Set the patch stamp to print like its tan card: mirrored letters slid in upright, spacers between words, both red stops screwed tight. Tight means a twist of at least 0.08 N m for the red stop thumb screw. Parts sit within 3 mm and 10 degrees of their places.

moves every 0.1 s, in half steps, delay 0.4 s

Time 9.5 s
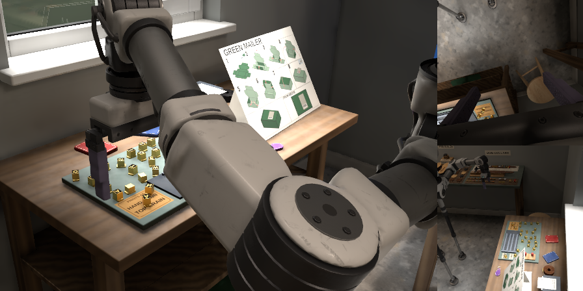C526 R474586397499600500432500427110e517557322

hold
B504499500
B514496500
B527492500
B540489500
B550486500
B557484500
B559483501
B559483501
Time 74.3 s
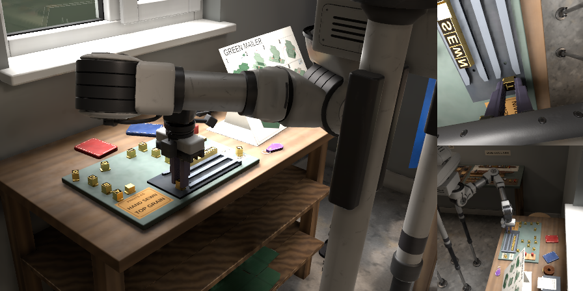C526 R481646496499600500576501435017e463557412

R514502519
hold
hold
hold
R500502500502500499511
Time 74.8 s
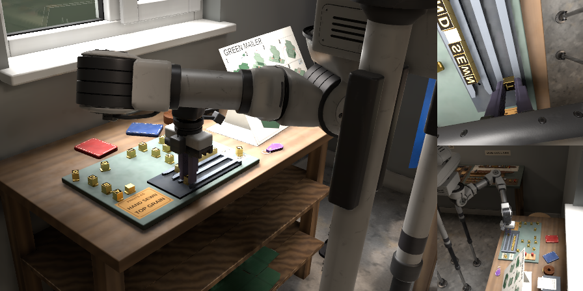C526 R486646502499600500576501435017e462558419

hold
R500502500500498500500
hold
hold
hold
R498486501
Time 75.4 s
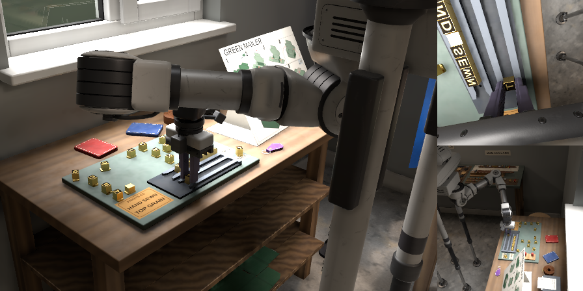C526 R486646502499600501576501435026e462558419

R494464502500496500500
R475460507500484500500
R444478517500466500500
R416496527500446500500
R395500533500432500500
R386500536500428500500
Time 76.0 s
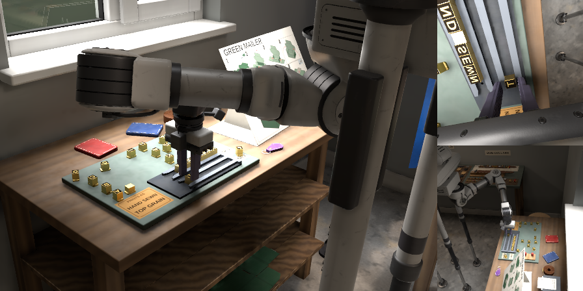C526 R485641502499600501578501437028e462555419

R383500535500426500500
R381500536500424500500
R381500536501424502500
R397502533501434502500
R421508523501452502500
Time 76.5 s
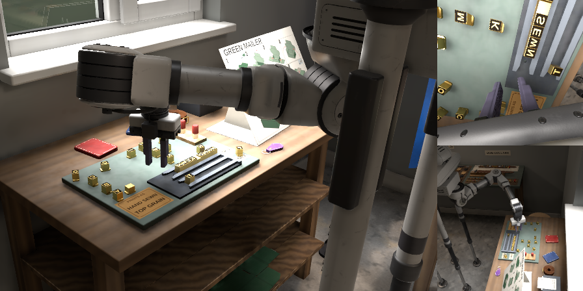C526 R460640510500600500599500488028e461557424

R452510514501470502500
R481506506
R496502501
R500500500500500500500
hold
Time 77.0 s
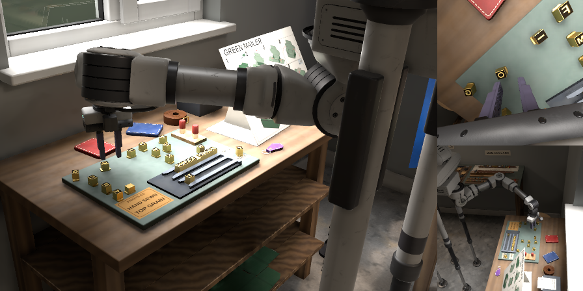C526 R435640518500600500591500542028e460561433

hold
R500518500500498500500
R500534500500496500500
R500532500
R498518501
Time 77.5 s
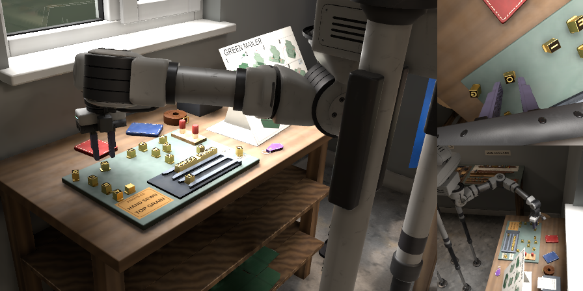C526 R432641518500600500588500547028e460561434

R500508500
hold
hold
hold
R500500500500500500472
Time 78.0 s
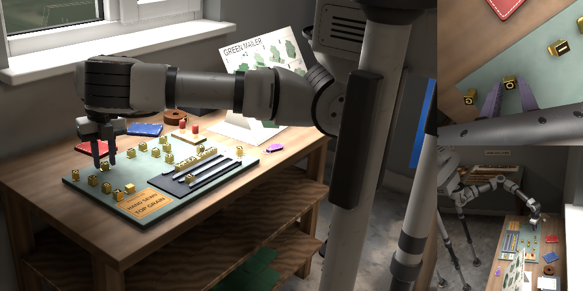C526 R432646518500600500587500549028e460564435

hold
hold
hold
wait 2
R507486496500504500500
R520464490500514500500
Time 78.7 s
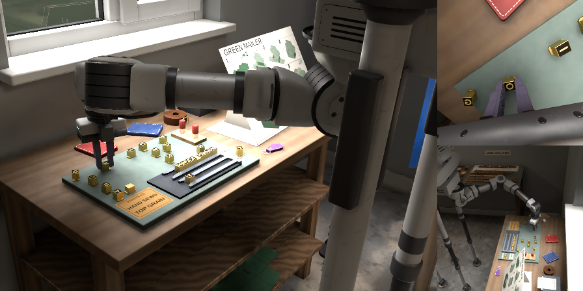C526 R432647518500600500587500549017e460565435

R546458478500534500500
R579476464500558500500
R603496453500572500500
R610500448500578500500e508490437
R610500448499578498500
